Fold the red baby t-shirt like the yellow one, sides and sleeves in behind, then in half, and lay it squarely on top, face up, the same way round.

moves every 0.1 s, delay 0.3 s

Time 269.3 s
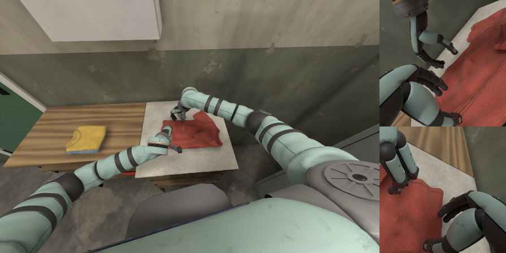C555 R487642359515598491415517550042t513512605i518566605m503566605e563588314 L476642333500598521498521402042t513488604i518434605m503434605e410603265 E486552

Re503510507 L500497500e498515505
R500497499e504511508 Le498517506
Re504512509 Le499519507
Re503512510 Le499520507
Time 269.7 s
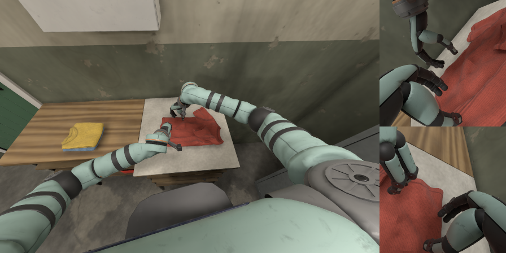C556 R488635357515598491415517550042t513512605i518566605m503566605e565586314 L477636331500598521498521402042t513488604i518434605m503434605e410602264 E486552

Re503512510 Le500521507
Re503512510 Le501521508
Re502512510 Le502522508
Re502512511 Le503522509
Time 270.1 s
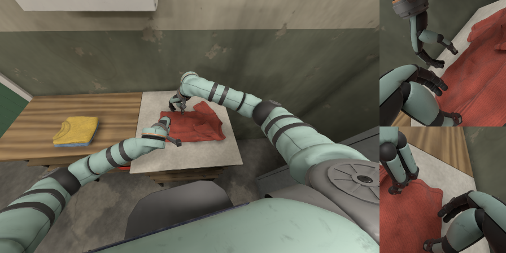C558 R489625353515599491415517550042t513512605i518566605m503566605e569581314 L478626327500598521498521402042t513488604i518434605m503434605e411601263 E486552

R500498499e502511511 Le503523510
Re501511510 L500499499e504521509
Re500509508 Le504517507
R500498498e500506506 Le503513506
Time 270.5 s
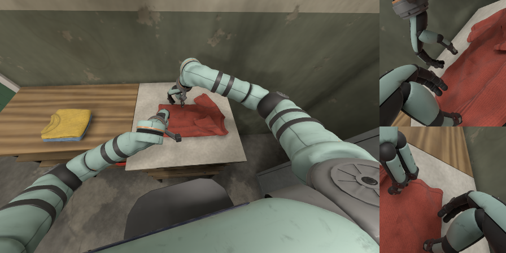C560 R490615348515599491415517551042t513512605i518566605m503566605e571576314 L479616322500598521498521402042t513488604i518434605m503434605e413601262 E486552

R500500498e499505505 L500499498e502510504
Re499504503 Le501506503
hold
hold
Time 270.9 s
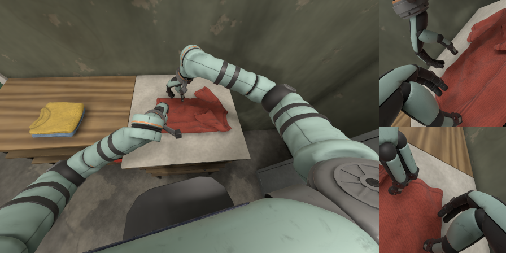C562 R491608344515599491416517551042t513512605i518566605m503566605e573573314 L480609318500598521498521402042t513488604i518434605m503434605e416601261 E486552

hold
hold
hold
Le494493505
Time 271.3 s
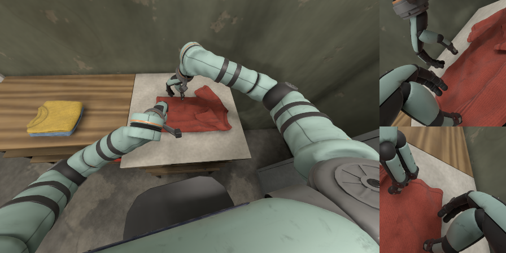C562 R491608344515598491416517551042t513512605i518566605m503566605e573573314 L480608318500598521498521402042t513488604i518434605m503434605e416601262 E486552

Le483476516
L500499499e477462524
Le479456526
Le483453525
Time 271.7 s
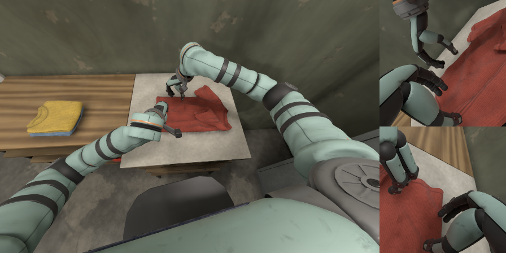C562 R491608344515598491416517551042t513512605i518566605m503566605e573573314 L480609318500598521498521402042t513488604i518434605m503434605e413597265 E486552

Le488451523
Le492450520
Le496466513
hold
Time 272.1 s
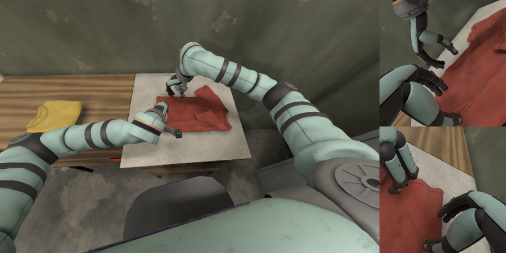C562 R491608344515598491416517551042t513512605i518566605m503566605e573573313 L480609318500598521498521402042t513488604i518434605m503434605e406576276 E486552

L500499499
hold
hold
R498500499 L500500499
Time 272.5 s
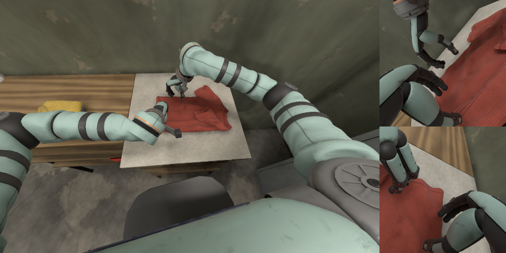C562 R491608344515598491416517551042t513512605i518566605m503566605e573573313 L480608318500598521498521402042t513488604i518434605m503434605e405568279 E486552

R497502499 L500501498
R496503500 L500502498
R495504500 L499503499
R494505499 L499504499
R494505499 L499504499
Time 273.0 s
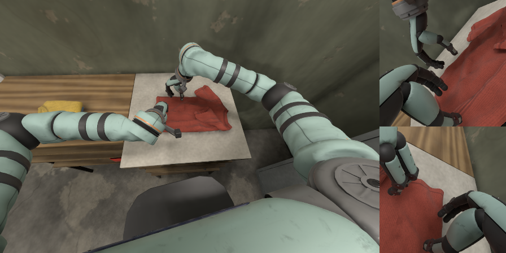C562 R490609344515598491416517551042t513512605i518566605m503566605e572573314 L480609318500598521498521402042t513488604i518434605m503434605e405568279 E486552

R495505500 L500505499
R496506499 L500505499500500499500
R497506499 L500504499
R499505499 L500504499
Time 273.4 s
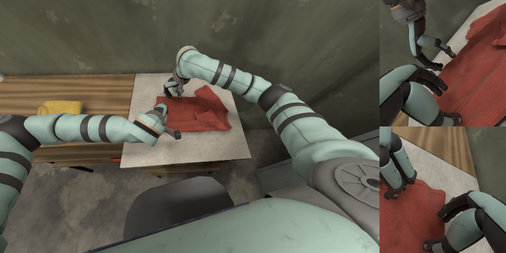C562 R488611345515598491416518551042t513512605i518566605m503566605e570575313 L480612318500598521498521402042t513488604i518434605m503434605e405570278 E486552

R499504499 L500504499
R499503499 L500503498
R500503499 L500503498
R500503499 L500502499
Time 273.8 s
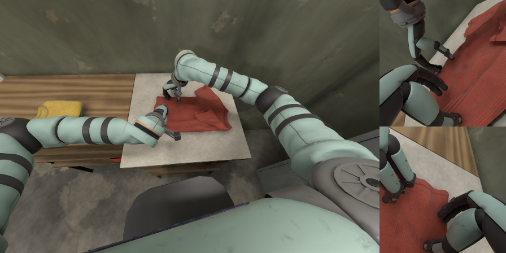C562 R487615345515598491416518551042t513512605i518566605m503566605e569576313 L480614318501598521498521402042t513488604i518434605m503434605e405571277 E486552

R500502499 L500501499
R500501499 L500501499
Le501497502
hold
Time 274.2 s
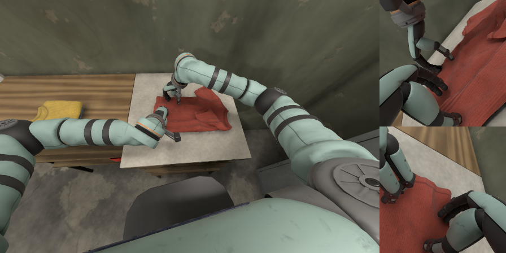C562 R486616345515598491415517551042t513512605i518566605m503566605e568577312 L480616318501598521498521402042t513488604i518434605m503434605e405572277 E486552

hold
R500499499 L500500499
R500500499 L500501499
hold
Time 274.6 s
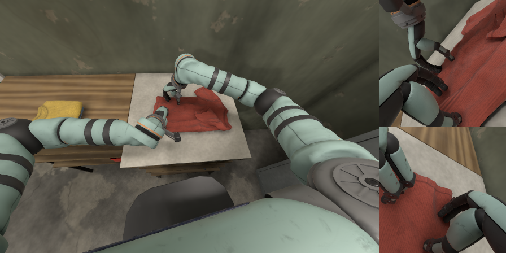C562 R486617345515598491416517551042t513512605i518566605m503566605e568578312 L480616318501598520498520402041t513487604i518434605m503434605e405571277 E486552

R500500499 Lt500501501
Ri499501500
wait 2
R500500501i500501500
R500500503 Lt500502500
R501499505 Lt500503500
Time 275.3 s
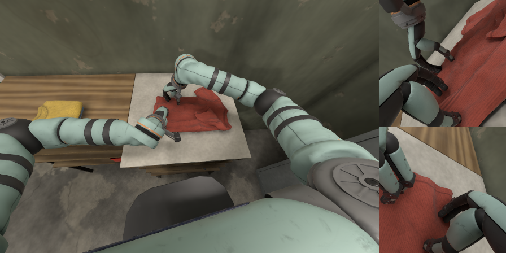C562 R486617345515599491415517551041t513512605i517566605m503566605e568578313 L480616318501598520498520402040t513486605i518434605m503434605e405571277 E486552

R501499506
R500500507
R500499507 L500501500
R500499507i500502500
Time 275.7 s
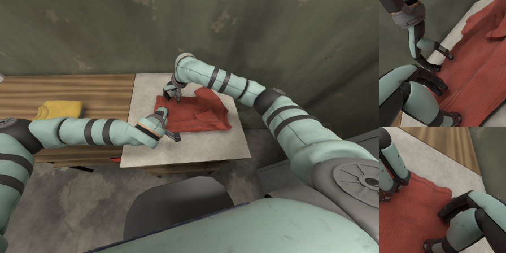C562 R486617347515599491415517551041t513512605i517566605m503566605e568577313 L480616318501598520498520402041t513487605i518434605m503434605e405571277 E486552

R501499507m500501501 Lt500503500
R501499506
R500499504m500502501
R500499502 Lt500504500
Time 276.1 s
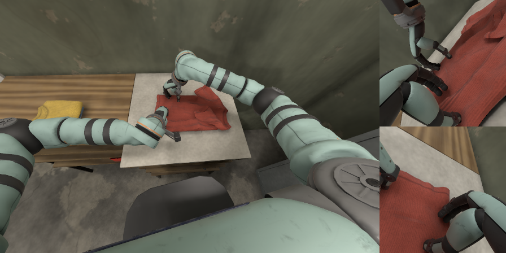C562 R486617350515598491415517550041t513512605i518566605m504566605e566577313 L480616318501598520498520402041t513487605i518434605m503434605e405571278 E486552

hold
hold
hold
Rm500503501
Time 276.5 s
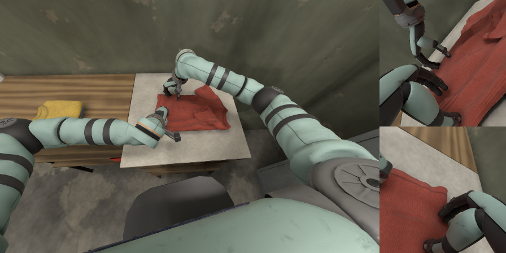C562 R486617351515599491415517551041t513512605i518567605m504565605e566577313 L480616318501598520498520402041t513487604i518434605m503434605e405571277 E486552

R500499500500501500500t500503500i500498501m499500500 L500500499t500501500i500502500m500502500
R500496500t500505499i500497500m500498499 L500497499500500500500t500496500i500503500m500501500
R500492499501501500500t500502500i500498500m500499500 L500492500499500500500t500499500i500502500m500502500
R500488499501502501500 L500488500498500500500t500494500i500504500m500502500
R501486498500503501500 L501487499497500500500t500501500i500500501m500501500
R502489498500504501500 L501489499497500500500t500501500i500499500
R502493500501506501500 L500492501496500500500
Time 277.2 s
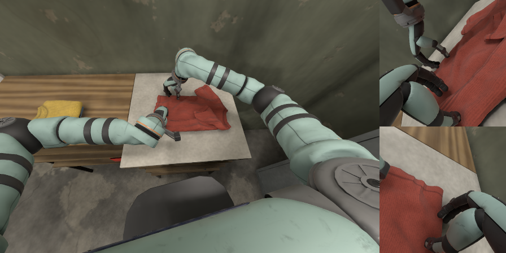C562 R486615351514599491416517552036t513515604i518564605m504564605e567575313 L480614318501598519498519402037t513485604i518436605m503435605e405570278 E486552

R506495502502509501500 L498496506495500501500
R511496505502511501500 L497497512495500500500
R517497507501512501500 L496497518495500500500
R523497509501512502500 L494497523495500500500
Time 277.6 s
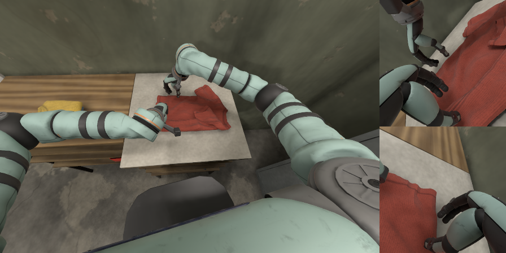C562 R487611352512599491421515559037t513514605i518564605m504564605e569574314 L480611319501599513498513401037t513485604i518436605m503436605e405566279 E486552

R528497513502511502500 L493497528495500500500
R531497515502511501500 L493498532495500500500
R533498515501511501500 L492498534495500500500
R534498515501510501500 L492498534496500500500e510493507
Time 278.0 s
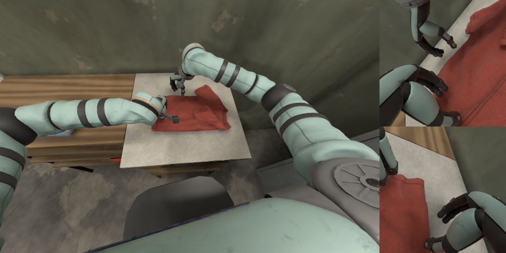C562 R496610356508599492432511573037t513514605i518564605m504564605e577574312 L477610328500600505498505400037t513486604i518436605m503436605e405563280 E486552

R532498515502509501500 L492498533497500500500
R529498514502507500500 L492498530497500500500
R525498511501506500500 L494498525498500500500
R520499508500505500500 L495498520499500500500
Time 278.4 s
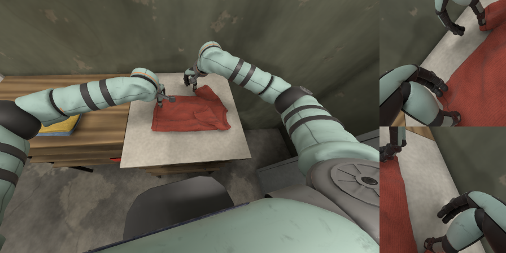C562 R510610363505600493445509583037t513514605i518564605m504564605e586573309 L474610343500600497498497400037t513486604i518436605m503436605e409560283 E486552

R511499504 L497499510
L498499502
R499498499501500500500
hold
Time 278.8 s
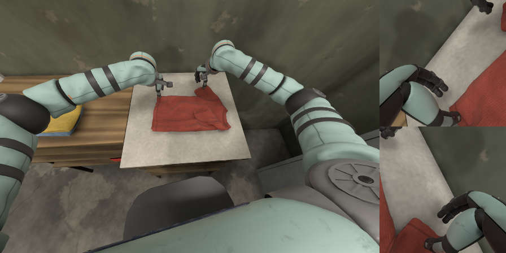C562 R520610368504600493452508587037t513514605i518564605m504564605e590572307 L471610354500600493498493400037t513486604i518436605m503436605e413560285 E486552

hold
R500500499 L500501498t500498500i500503500m500502500
R500503499 L500503498t500497500i500502500m500501500
R499505498 L500505498t501490499i500506500m500503500
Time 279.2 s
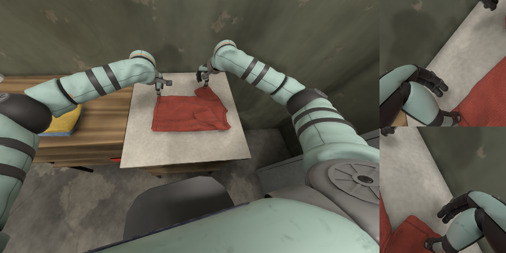C562 R521610368503600494452507587037t513514605i518564605m504564605e591572307 L471610354500600493498493400037t513486604i518436605m503436605e413560285 E486552

R499506498501500501500 L500506497501500500500t500498500i500501500m500501500
R499507498 L500507497t500492499i500506499m500503500
R499507498 L500508497501500500500t499503500i500499500m500500501
R499507498501500500500 L500508497
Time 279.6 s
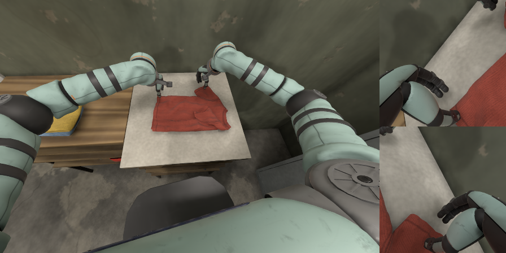C562 R521612368503600494452507587037t513514605i518564605m504564605e591573306 L471613354500600493498493400029t513480604i518439605m503438605e413562285 E486552

R500507498 L500507497501500500500t500505501m500499500
R500506499 L500505497
R499503499 L500503497i500499500
hold
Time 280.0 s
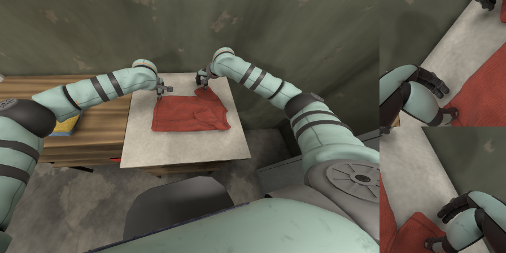C562 R520616368502600496452505587037t513514605i518564605m504564605e591576305 L472617353500600495498495400029t512481604i518440605m503439606e413564284 E486552

R500499499
hold
hold
R500499498501500500500t500505500i500495500m500495500 L499500498501500500500t500494500i500504500m500505500
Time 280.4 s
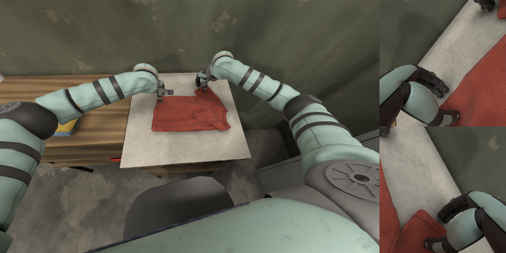C562 R520618368502600496452505587037t513514605i518564605m504564605e590576305 L472618353500600495498495400032t513483605i518439605m503438605e413565284 E486552

R501499497 L499500497
R501499496t500505500i500495500m500495500 L500499496t500494500i500504500m500505500
R501499496t500505500i500495500m500495500 L500499496t500495500i500505500m500505500
R501499497t500505500i500495500m500495500 L500500496t500495500i500504500m500505500
R501499497500500501500t500505500i500495500m500495500 Lt500495500i500505500m500505500
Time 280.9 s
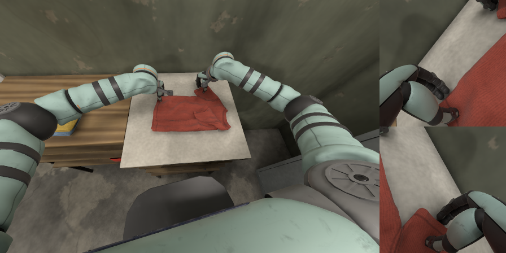C562 R521618367502600497452504587029t513518605i518560605m504560605e591577305 L472618352500600496498496400023t513478605i518442605m503443605e412565284 E486552

R501499496t500505500i500495500m500495500 L499500497501500500500t500495500i500505500m500505500
R501499496t500505500i500495500m499495500 L499500496t500494500i500505500m500505500
R501499497t500505500i500495500m499494500 L499500496t500494500i500505500m500505500
R501499497501500500500t500505500i500494500m500494500 L499500497t500494500i500505500m500505500
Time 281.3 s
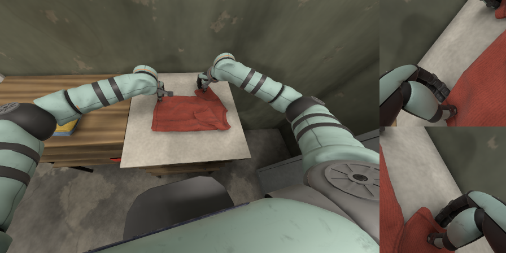C562 R521618366501600497452504587018t513524605i518554605m504554606e592577304 L472618351500600497498497400013t512474605i518448605m503449605e412565284 E486552

R501499497t500506500i500494500m500494500 L499500497t500494500i500505500m500506500
R501500497t500506500i500494500m500494500 L499501497501500500500t500493500i500506500m500506500
R501500497t500506499i500494499m500494499 Lt500492499i500506499m500506499
R501500497t500507499i500494499m500493499 Lt500495499i500507499m500507499
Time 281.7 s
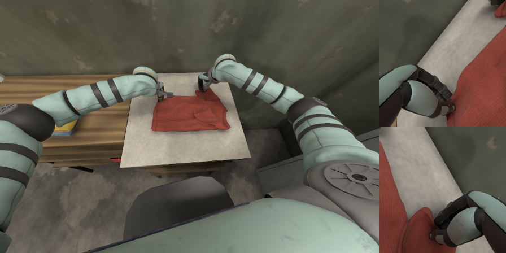C562 R522618365501600497452503587006t513529605i518548606m503547606e594577304 L472618350500600497498497400002t512468605i518453606m503454606e411565283 E486552

Rt500507500i500494499m500493499 L499501499t501495498i499504498m500504498
Rt500502499i500494498 Lt501485496i499510497m501507497
Rt500508498m501495498 Lt502476492i498514494m501509495
Rt501518494i498489496m501491496 Lt503472489i498518493m501511495
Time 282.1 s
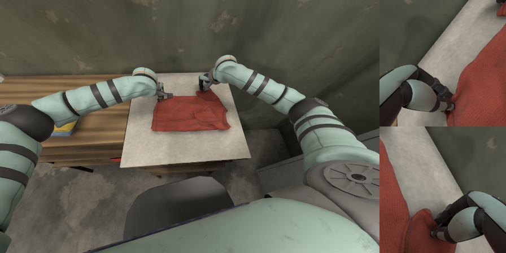C562 R522618365501600497452503587000t513532606i518545606m503543607e594577303 L472618350500600498498498400000t512468606i518455606m503457607e411565283 E486552

Rt502526490i498486494m502490495 Lt503472488m501511494
Rt503528488i498485493m502489494 Li498518492
Lt503472489m503508496
hold
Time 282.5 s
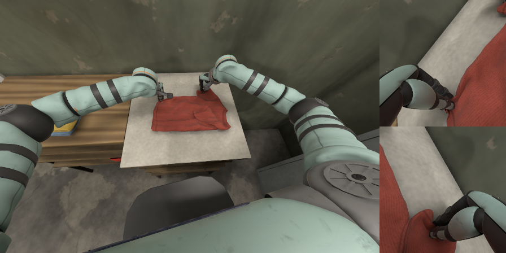C562 R522618365501600497452503587000t512531606i517542605m503542607e594577303 L472618350500600498498498400000t512466606i517456606m502460606e411566283 E486552

hold
Lm498509495
Rt502526489
R500500499
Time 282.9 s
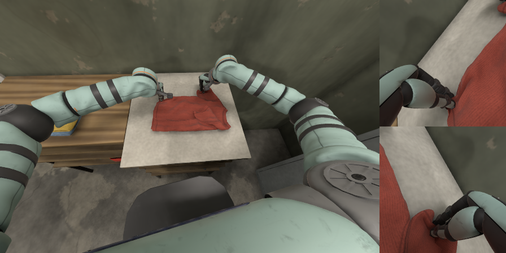C562 R522618365501600497452503587000t513532606i518543606m502539606e594577303 L471618350500600498498498400000t515466606i520456606m507459606e411566283 E486552

R500497499500501500500 L500500499
R500494499500502500500 L500498499
R500491498500503500500 L500497499
R500488497500503500500 L499495498
R500486495500503500500 L499493498
R500485494500504500500 L499492498
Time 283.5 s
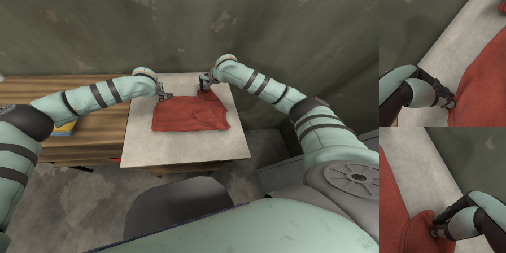C562 R523617364501600497453503588000t513532606i518543606m502538605e595576303 L472618349500600497498497400000t515466606i520456606m507459606e411565283 E486552

R500484493500504500500 L499492497499500500500
R500485492500505499500 L499492497
R500486491499507499500 L499492498
R500487489499508500500 L499492497499500500500
